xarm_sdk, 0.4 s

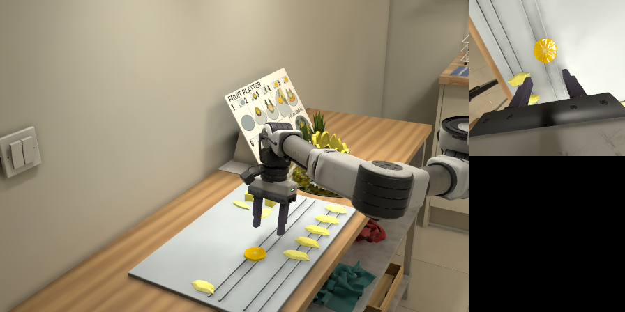R 640 188 74, 1 21 -98, 99 -12 -2, 60. Base. Camera 128 1129 718, 50 -78 -39, -85 -52 -4
arm.set_servo_cartesian([639.7, 188.1, 74.2, -179.0, -12.1, 83.1])
arm.set_gripper_position(463)
base.move(0.0, 0.0, 0.0)

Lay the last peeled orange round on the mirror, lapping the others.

arm.set_servo_cartesian([650.2, 234.5, 65.2, -179.8, -12.6, 85.3])
base.move(-0.1, 0.1, 0.0)
